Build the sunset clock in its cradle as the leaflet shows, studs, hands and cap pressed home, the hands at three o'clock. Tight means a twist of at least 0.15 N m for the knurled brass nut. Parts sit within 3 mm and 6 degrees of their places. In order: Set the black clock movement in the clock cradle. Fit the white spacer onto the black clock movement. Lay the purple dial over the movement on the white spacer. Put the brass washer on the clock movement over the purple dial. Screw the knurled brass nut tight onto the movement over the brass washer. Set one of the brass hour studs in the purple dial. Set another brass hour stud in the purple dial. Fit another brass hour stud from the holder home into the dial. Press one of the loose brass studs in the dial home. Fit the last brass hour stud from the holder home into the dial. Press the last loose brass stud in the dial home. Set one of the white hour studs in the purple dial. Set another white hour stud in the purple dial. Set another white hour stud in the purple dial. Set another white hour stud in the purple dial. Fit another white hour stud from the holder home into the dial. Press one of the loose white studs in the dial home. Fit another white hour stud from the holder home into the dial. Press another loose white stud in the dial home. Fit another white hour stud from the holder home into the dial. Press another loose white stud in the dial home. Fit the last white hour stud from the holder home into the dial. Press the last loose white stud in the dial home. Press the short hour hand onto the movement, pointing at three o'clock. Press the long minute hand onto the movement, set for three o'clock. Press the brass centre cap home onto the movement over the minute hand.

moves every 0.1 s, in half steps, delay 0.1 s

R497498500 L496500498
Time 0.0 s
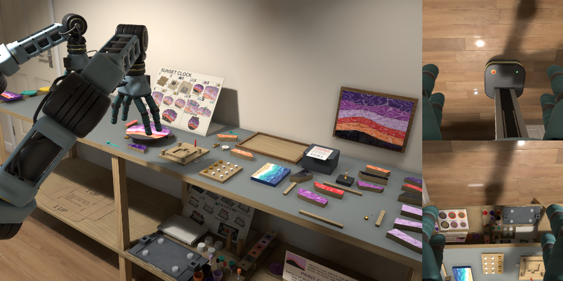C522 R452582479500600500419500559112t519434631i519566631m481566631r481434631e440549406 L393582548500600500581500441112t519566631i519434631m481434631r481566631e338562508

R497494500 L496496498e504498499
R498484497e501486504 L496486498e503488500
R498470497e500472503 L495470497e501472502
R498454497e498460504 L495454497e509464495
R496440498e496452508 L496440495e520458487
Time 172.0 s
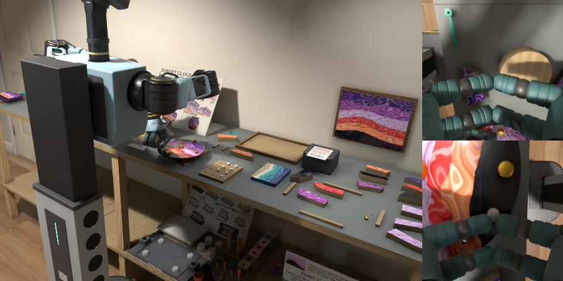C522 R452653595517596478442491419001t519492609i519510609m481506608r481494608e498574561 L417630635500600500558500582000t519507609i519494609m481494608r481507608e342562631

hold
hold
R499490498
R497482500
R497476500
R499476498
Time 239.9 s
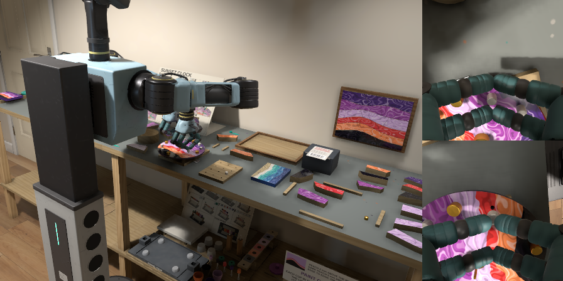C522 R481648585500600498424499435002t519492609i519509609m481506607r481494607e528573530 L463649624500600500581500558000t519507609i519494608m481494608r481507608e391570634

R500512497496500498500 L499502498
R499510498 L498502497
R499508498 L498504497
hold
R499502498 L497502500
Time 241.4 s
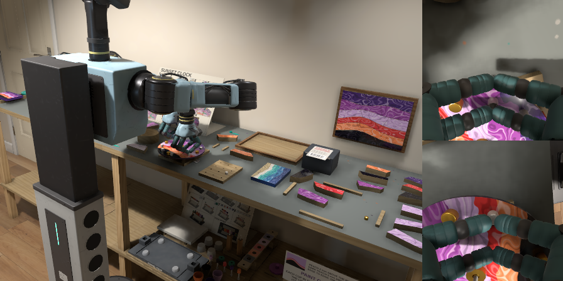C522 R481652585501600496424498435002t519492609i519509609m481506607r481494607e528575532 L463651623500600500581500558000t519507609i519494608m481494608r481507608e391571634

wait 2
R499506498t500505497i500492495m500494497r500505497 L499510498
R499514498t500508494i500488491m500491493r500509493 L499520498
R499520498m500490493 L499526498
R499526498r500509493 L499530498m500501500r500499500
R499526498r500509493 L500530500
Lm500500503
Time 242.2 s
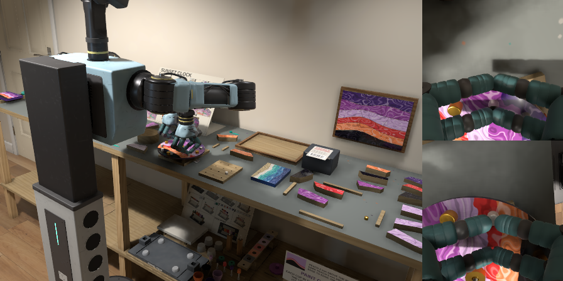C522 R481653585502600496424499435002t519492607i519510607m481505607r481495607e527576532 L463653623501600500581499558000t519507609i519494608m481494604r481506604e392573634

R499516498 L500516500r500500504
R499508498 L498506501m500499504
R499502498e502494499 L500496500
R499496498 L500488500m500499504r500501504
R499496498 L497488500
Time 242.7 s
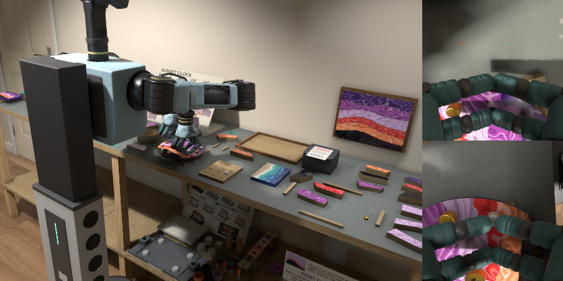C522 R481653585502600495424498435002t519492607i519510608m481505607r481495607e527575532 L463653623501600500581500558000t519507609i519494608m481493605r481506605e391572634

hold
hold
R498498497i500487490 Lm500501500r500499500
hold
hold
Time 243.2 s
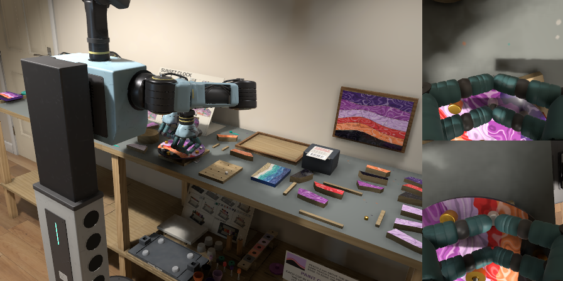C522 R481652585501600496424498435002t519492609i519510609m481505607r481495607e527575532 L463652623500600500581500558000t519507609i519494608m481493608r481507608e391572634

Lm500502499
R499498498t500504497i500493495m500495496r500505496 L506492498
Rt500500499i500500499m500501500r500501500 L517482502r500498499
R499496498t500498500i500502500m500502500r500498500 L532478505500518500500
Rt500495500i500505500m500504500r500496500 L547484508500548500500
R502488496t500494500i500506500m500507500r500493500 L554494511500568500500
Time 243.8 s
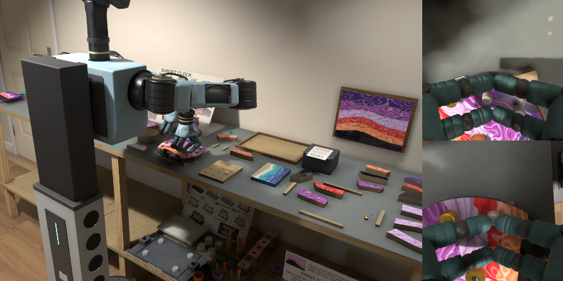C522 R481652585501600496424498435003t519491608i519510609m481507608r481493608e528574532 L467649624500600500585500553000t519507609i519494608m481493608r481507608e395571632

R505472493t500495501i500504501r500493501 L550500509500564500500
R524462481500496500500i500502500m500505501 L536502507502546499500
R549466462501490502500m500503501r500497501 L520500502500524497500
R576482445503484500500 L507498499500510497500
R590498434503480500500
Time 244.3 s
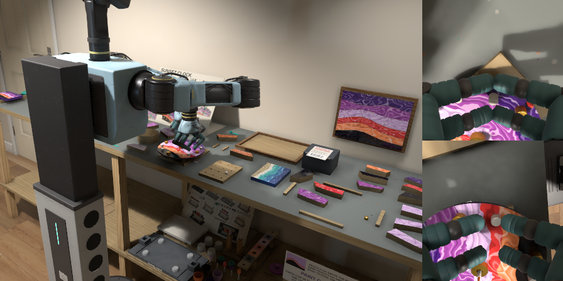C522 R487646581501600497426498432014t519485609i519515609m481514608r481486608e532571522 L476649626500600500598500519000t519507609i519494608m481493608r481507608e402573629

R597510429503478500500
R598516428503476500500
R595522430503478500500 L497500500
R589530435503480500500
R570538447500484500500
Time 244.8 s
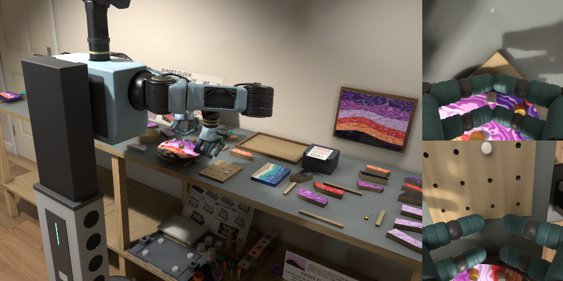C522 R508649566500600500439500421014t519485609i519515609m481515609r481486609e535571496 L476649626500600500598500518000t519507609i519494608m481493608r481507608e402573629

R547544463
R524542481e499506493
R509536493e501504507
R500524497
R497512500
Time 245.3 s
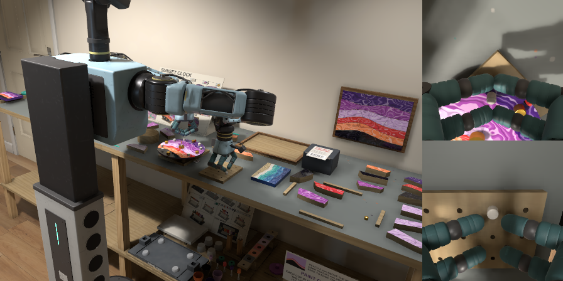C522 R517658560500600500443499417014t519485609i519515609m481515609r481486609e535573492 L476649626500600500598500518000t519507609i519494608m481493608r481507608e402573629

Lm500502499
R497500500
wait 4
R496498501
hold
hold
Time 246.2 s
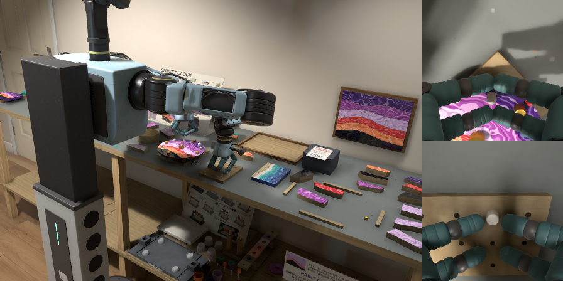C522 R517659560500600500443500418014t519485609i519515609m481515609r481486609e535573493 L476649626500600500598500518000t519507609i519494608m481494608r481507608e402573629

hold
Rt500505499i500495500m500495500r500505500
Rt500505499
Rt500505500i500495500
Rt500504500i500495500m500495500r500505500
Rt500504500i500495500m500495500r500505500
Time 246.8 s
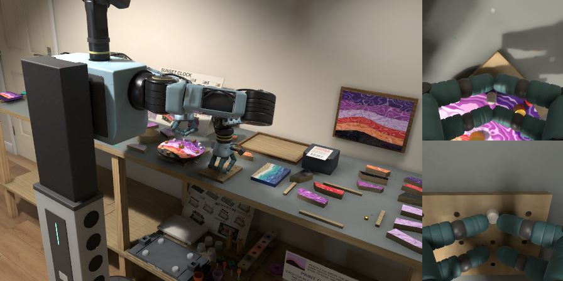C522 R517659560500600500443500418004t519490609i519511609m481510609r481490609e535573493 L476649626500600500598500518000t519507609i519494608m481494608r481507608e402573629

Rt500499500i500501500
Rt500501500i500499500m500500499r500500499
Rt500502498i500497497m500498498r500502498
Rt500504497i500494496m500495496r500505496
Rt500505497i500493495
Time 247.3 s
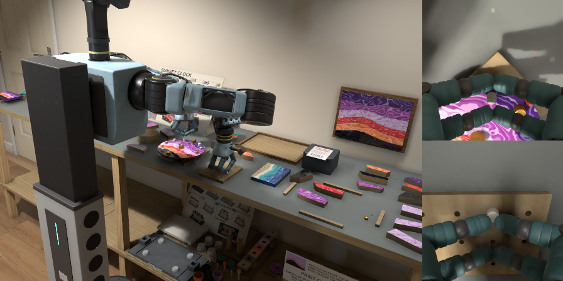C522 R517659560500600500443500418002t519491609i519509609m481507608r481493608e535573493 L476649626500600500598500518000t519507609i519494608m481494608r481507608e402573629

R499498498i500493496m500495497
R499492498
R497484500
R491472502
R481464508502504499500
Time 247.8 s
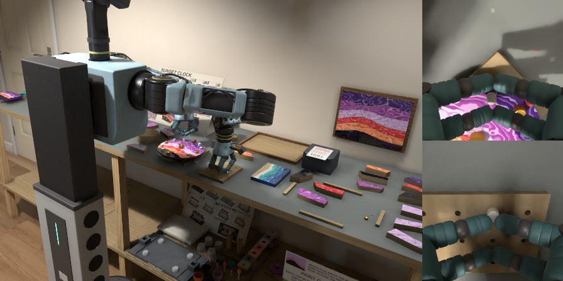C522 R517658560500600500443500418002t519492609i519510610m481506608r481494608e535573492 L476649626500600500598500518000t519507609i519494608m481494608r481507608e402573629

R455460523500516500500
R429462539500532500500
R401470555500550500500
R386478562500562500500e496502611
R377484567500566500500e489504621
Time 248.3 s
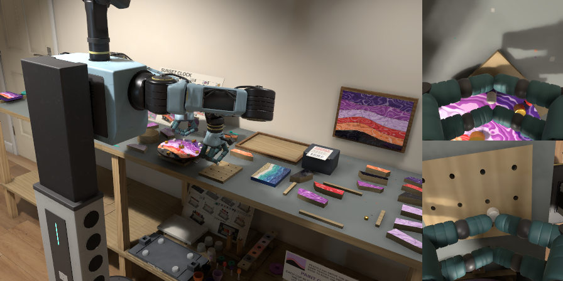C522 R504650568500600500427500432002t519492609i519510610m481506608r481494608e535572505 L476649626500600500598500518000t519507609i519494608m481494608r481507608e402573629

R376486565501564502500e475506627
R380488561501560502500t500504498i500492494
R389488557501554502500
R413490545501542502500
R436492532501530502500
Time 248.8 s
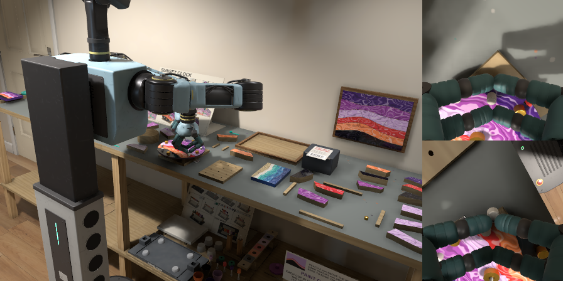C522 R478647582501600500404500472002t519492609i519510610m481506608r481494608e528574530 L476649626500600500598500518000t519507609i519494608m481494608r481507608e402573629

R465496517501518502500
hold
hold
hold
hold
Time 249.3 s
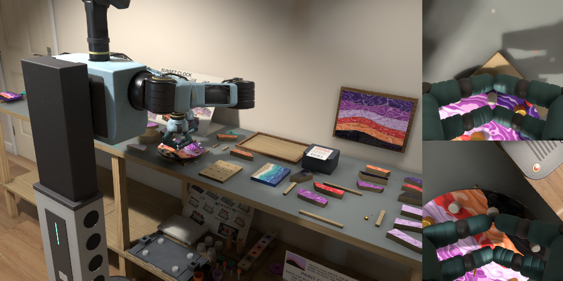C522 R472647585500600500402500482001t519492609i519509609m481506608r481494608e526575534 L476649626500600500598500518000t519507609i519494608m481494608r481507608e402573629

hold
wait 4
R499502498
R500506500 L497500500
R498512501 L497502500
R498514501
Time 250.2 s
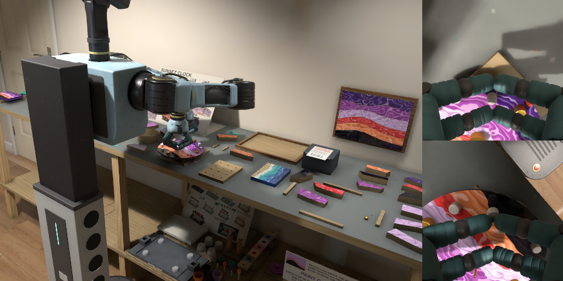C522 R472648585500600500402500482001t519492609i519509609m481506608r481494608e526575534 L476649626500600500598500518000t519507609i519494608m481494608r481507608e402573629

R498512501 L499502498
R500510500 L499502498
R499508498 L499504498
R499506498
R499504498 L499502498
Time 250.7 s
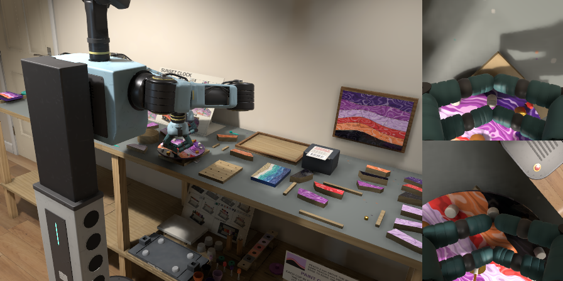C522 R472650585500600500402500482001t519492609i519509609m481506608r481494608e526577534 L476650626500600500598500518000t519507609i519494608m481494608r481507608e402573629

L499502498
R499502498
L497502500
R499502498 L497502500
R499504498 L497504500
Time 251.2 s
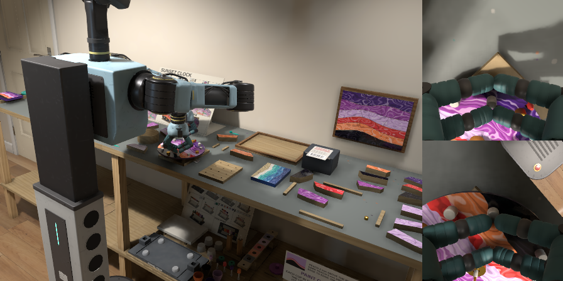C522 R472651585500600500402500482001t519492609i519509609m481506608r481494608e526577534 L476651626500600500598500518000t519507609i519494608m481494608r481507608e402574629

R499506498
hold
R499502498
hold
hold
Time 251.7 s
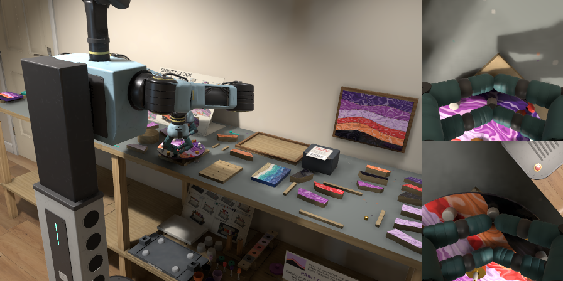C522 R472652585500600500402500482001t519492609i519509609m481506608r481494608e526577534 L476651626500600500598500518000t519507609i519494608m481494608r481507608e402574629

R497508500t500506495i500489491m500493494r500507494 L498510497
R499516498t500508494i500487489m500491492r500510492 L499520498
R499522498 L499526498
R499526498m500491493 L499530498
R499528498t500508495i500487491 L499530498m500501502r500499502
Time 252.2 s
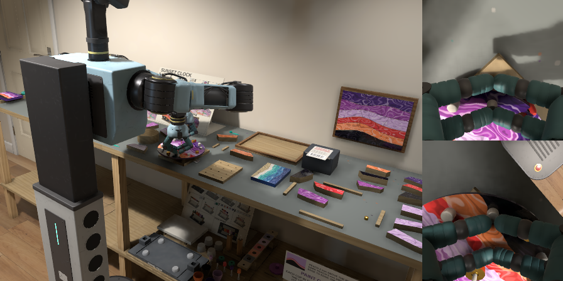C522 R472653585500600500402500482002t519491607i519509607m481505607r481495607e525578535 L476653626501600500598499518000t519507609i519494608m481494605r481506605e402575629

R500524500
R500518500 L499516498m500500504
R500510500 L499508498r500500504
R500504500 L499498498e504486499
R500498500 L499490498e503484500
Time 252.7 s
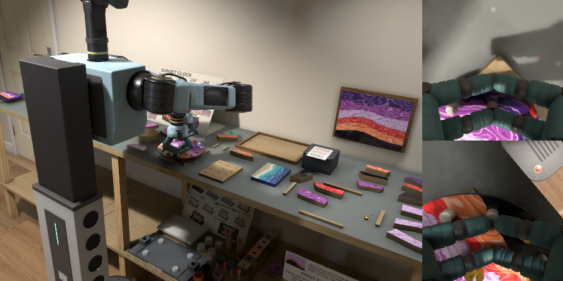C522 R472653585500600499402500482002t519491607i519509607m481505607r481495607e525578535 L476653626501600499598499518000t519507609i519494608m481494605r481506605e402575629

R500498500 L499488498m500499503
Lr500500501
R499500498
hold
Lm500501499
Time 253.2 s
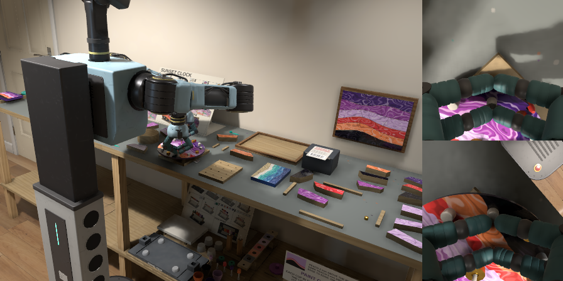C522 R472652585500600500402500482002t519492608i519509609m481505607r481495607e526578535 L476651626500600500598500518000t519507609i519494608m481493608r481507608e402573629

Rt500506496i500490493m500493495r500507495 L497498500
R499500498t500502499i500496498m500498499r500502499 L497490500t500501500i500499500m500498500r500502500
Rt500499500i500501500m500501500r500499500 L499480498t500506500i500494500m500493501r500507501
R499498498t500497500i500504500m500503500r500497500 L499472498t500508500i500491500m500490501r500510501
R499496498t500494500i500506500m500505499r500495499 L499474498m500492501r500508501
R499478498m500507500r500493500 L497482500i500495501
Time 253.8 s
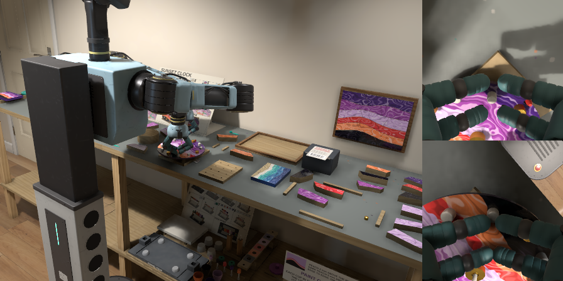C522 R472652585500600500402500482007t519489609i519512609m481508607r481492608e526578534 L476648626500600500598500518011t519514609i519487609m481485609r481515609e402571630

R499458498m500506501r500494501 Lm500499500r500501500
R499446498
R499446498m500502501r500497501
R499462498 Lr500499500
Rm500501501 Lm500501500
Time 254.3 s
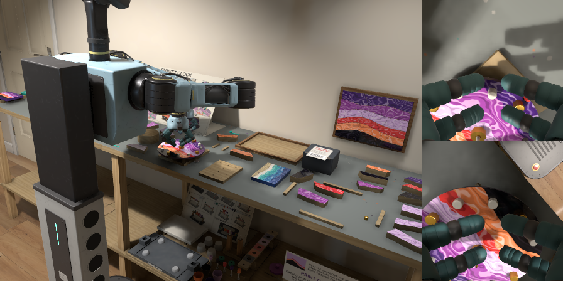C522 R472642585500600500402500482014t519485609i519515609m481514608r481485609e527573533 L476646626500600500598500518014t519515609i519485609m481484609r481516609e402571630

Lr500499500
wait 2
B500500502
B499499507
B499498514
B498497521
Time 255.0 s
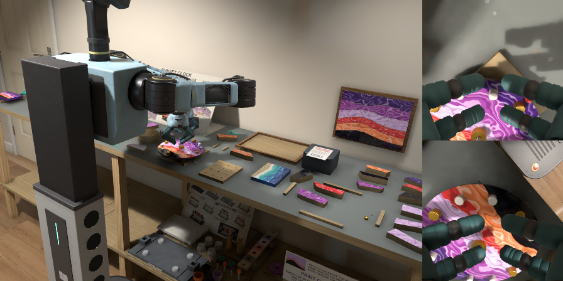C522 R471642586500600500402500481014t519485609i519515609m481515609r481485609e527573536 L474647627500600500598500520014t519515609i519485609m481485609r481515609e399571629

B497496529
B496495536
B496494543
B496493549
B495493555
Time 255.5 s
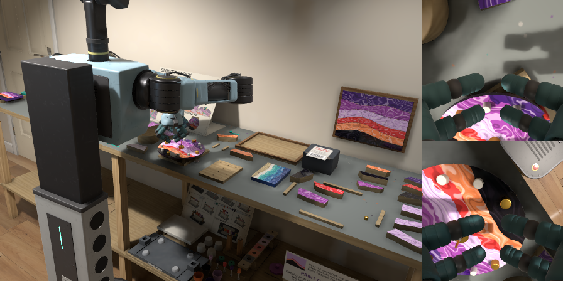C522 R463642590500600500405500468014t519485609i519515609m481515609r481485609e525573549 L461647632500600500595500532014t519515609i519485609m481485609r481515609e385571623

B494492560
B494491565
B494490570
B493490574
B493490577
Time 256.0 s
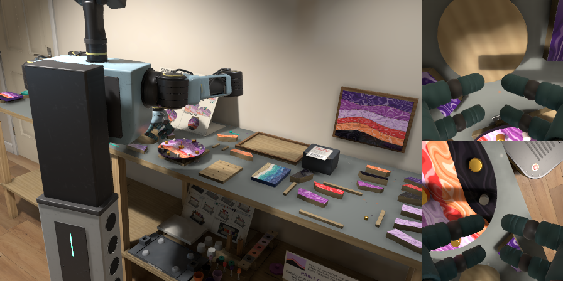C522 R447642596500600500416500446014t519485609i519515609m481515609r481485609e516573572 L435647636500600500584500554014t519515609i519485609m481485609r481515609e362571609

B493489579
B493488581
B492488583
B492489584
B493489583
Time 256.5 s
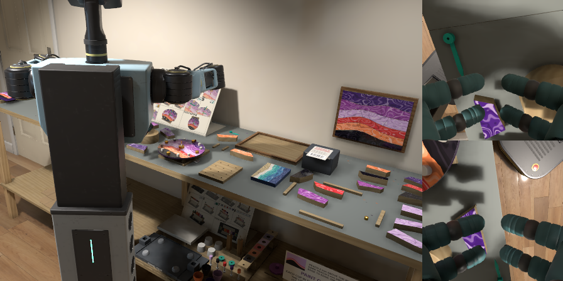C522 R425642598500600500436500423014t519485609i519515609m481515609r481485609e498573596 L401647632500600500563500577014t519515609i519485609m481485609r481515609e341571584

B493488582
B493488581
B493489579
B493490576
B493490573
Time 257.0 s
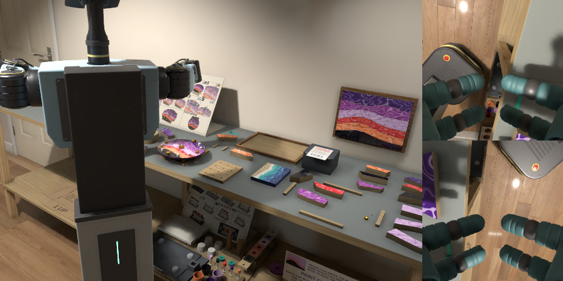C522 R404642593500600500463500407014t519485609i519515609m481515609r481485609e474573613 L371647618500600500537500593014t519515609i519485609m481485609r481515609e328571554

B494491569
B494491565
B494492559
B495493554
L503498498 B496494548
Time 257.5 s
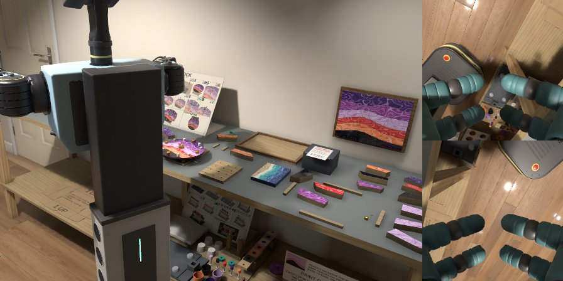C522 R389642584500600500487500401014t519485609i519515609m481515609r481485609e453573621 L351647600500600500513500599014t519515609i519485609m481485609r481515609e324571528

B496494541
B497495534
B497496527
B498497520
B499498513
